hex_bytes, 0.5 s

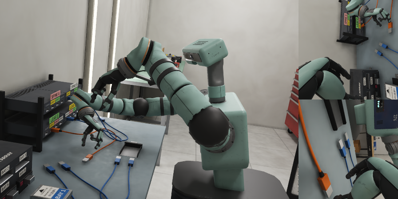R -175 503 1220, -16 81 -57, 96 -1 -28, 27, tips 13 12 105, 13 66 106, 5 37 62. L -120 249 937, -35 87 -36, 73 1 -68, 26, tips 13 -13 105, 13 -66 106, 5 -37 62. Base. Camera 561, 3 23 97, 99 -11 0

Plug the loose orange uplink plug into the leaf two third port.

812802816800800800AB98008008008008008008008008007F581A7F47E18047F6ADF800800800800800800800800800800800800
